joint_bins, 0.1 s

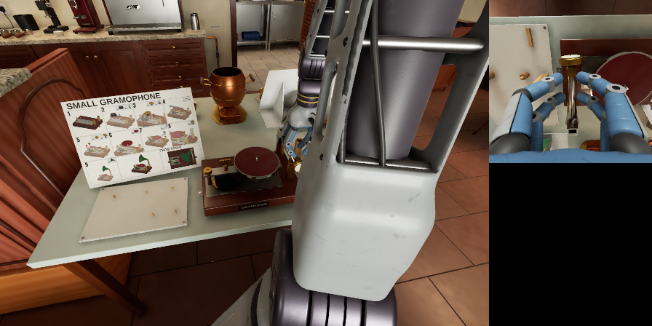R joints 50 13 125 1 43 -111, 575 -316 170, 0 1 -100, 49 87 1, 19, tips 18 -18 146, 18 17 147, -18 18 146, -18 -16 147. Torso joints 339. Base. Head -41 42. Camera 298 136 569, 56 -48 -67, -65 -76 0

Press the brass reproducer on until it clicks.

128 128 128 128 128 128 22 128 129 128 128 127 128 128 127 128 128 129 128 128 128 128 128 128 128
